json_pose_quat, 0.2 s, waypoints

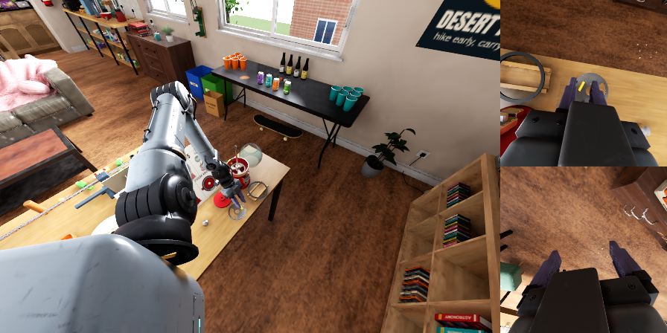R 602 -233 129, 0 0 -100, 0 -100 0, 94. L 200 500 68, 36 -41 -84, -76 -65 0, 28. Base. Head 80 50. Camera 174 75 865, 11 63 -77, 98 -18 0
{"right": {"position": [0.602, -0.233, 0.129], "rotation": [0.000, 1.000, 0.000, 0.000], "gripper": 0.094}, "left": {"position": [0.200, 0.500, 0.068], "rotation": [0.118, 0.871, -0.400, 0.259], "gripper": 0.028}, "base": [0.000, 0.000, 0.000], "head": [1.394, 0.877]}

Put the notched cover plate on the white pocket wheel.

{"right": {"position": [0.602, -0.233, 0.128]}, "left": {"position": [0.200, 0.498, 0.052], "rotation": [0.119, 0.870, -0.404, 0.258]}}
